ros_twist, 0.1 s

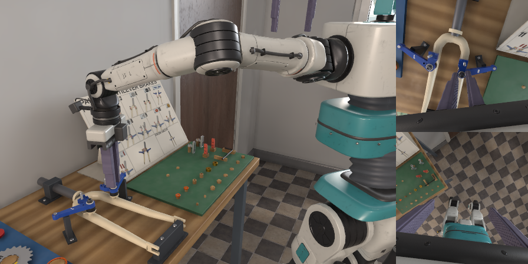R 365 73 469, 0 0 -100, 0 -100 0, 128. L 169 726 100, 0 0 -100, 88 -47 0, 18. Base. Camera -550 754 513, 87 -32 -37, -34 -94 1

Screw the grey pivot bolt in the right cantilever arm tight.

right_twist: {linear: {x: 0.000, y: 0.000, z: 0.000}, angular: {x: 0.00, y: 0.00, z: 0.00}}
right_gripper: {position: 0.128}
left_twist: {linear: {x: 0.000, y: 0.000, z: 0.000}, angular: {x: 0.00, y: -0.01, z: 2.05}}
left_gripper: {position: 0.018}
cmd_vel: {linear: {x: 0.000, y: 0.000}, angular: {z: 0.00}}
